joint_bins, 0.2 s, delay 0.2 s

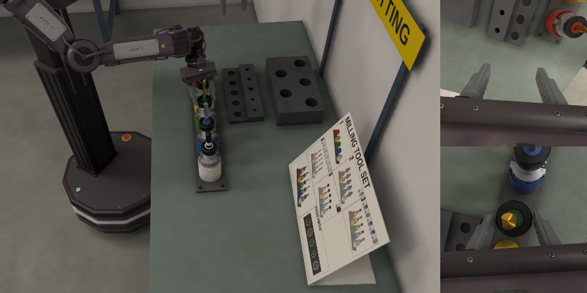R joints 37 -4 -62 62 -38 -86 131, 510 54 159, 36 -28 -89, -60 -80 1, 55. L joints 101 67 -112 101 -77 1 -97, 454 361 316, 0 0 -100, -66 -75 0, 65. Torso joints 927. Base. Camera 1076 -816 1174, -32 55 -78, 87 49 -1

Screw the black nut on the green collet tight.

138 151 106 152 112 163 105 149 128 128 128 127 129 128 127 151 129 128 128 128
